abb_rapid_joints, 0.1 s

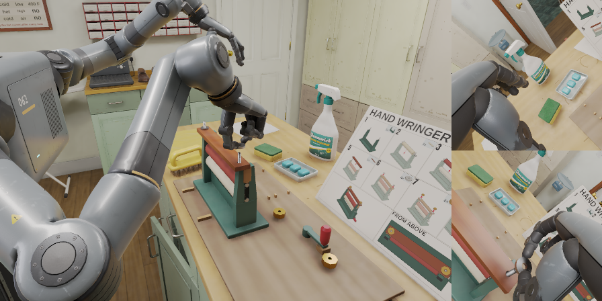R joints 44 48 -27 125 57 -90 32, 548 -99 238, 0 0 -100, 86 51 0, 9, tips 18 27 108, 25 61 110, 6 45 63, -14 43 56. L joints 62 80 -30 118 77 -89 50, 568 253 367, 0 0 -100, -100 0 0, 96, tips 17 13 122, 29 -106 123, 6 -107 125, -18 -107 121. Torso joints 693. Base. Camera 409 -676 503, 16 89 -42, 98 -18 -2
T_ROB_R: MoveAbsJ [44.5,48.3,-27.5,124.5,56.8,-89.5,31.7], vmax, fine, tool0;
T_ROB_R: g_MoveTo 9.4;
T_ROB_R: Set_thumb [17.7,26.9,108.5];
T_ROB_R: Set_index [25.2,60.7,109.6];
T_ROB_R: Set_middle [5.6,44.9,63.4];
T_ROB_R: Set_ring [-13.6,43.2,56.1];
T_ROB_L: MoveAbsJ [61.8,80.1,-30.2,118.2,76.9,-89.3,50.2], vmax, fine, tool0;
T_ROB_L: g_MoveTo 96.0;
T_ROB_L: Set_thumb [16.9,12.7,121.9];
T_ROB_L: Set_index [29.1,-106.0,123.5];
T_ROB_L: Set_middle [5.6,-106.9,124.6];
T_ROB_L: Set_ring [-18.0,-107.0,121.0];
Set_torso [693.1];
Set_base [0.0,0.0,0.0];

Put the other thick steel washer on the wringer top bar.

T_ROB_R: MoveAbsJ [43.6,48.2,-28.0,124.9,55.9,-89.0,31.8], vmax, fine, tool0;
T_ROB_R: g_MoveTo 0.0;
T_ROB_R: Set_thumb [18.3,31.8,105.9];
T_ROB_R: Set_index [24.2,53.5,105.6];
T_ROB_R: Set_middle [5.6,45.0,63.4];
T_ROB_R: Set_ring [-13.4,43.3,56.1];
T_ROB_L: MoveAbsJ [61.7,80.2,-30.2,118.3,76.9,-89.3,50.2], vmax, fine, tool0;
Set_base [-0.1,0.0,0.0];
